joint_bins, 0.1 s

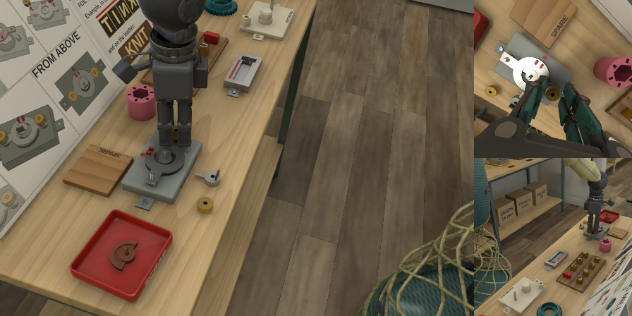R joints 137 20 17 99 -37 -47 37, 775 -249 55, -1 0 -100, -19 -98 0, 33. Torso joints 571. Camera 851 293 567, -23 -65 -73, -97 24 8

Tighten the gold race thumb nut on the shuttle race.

126 134 135 129 117 124 93 75 128
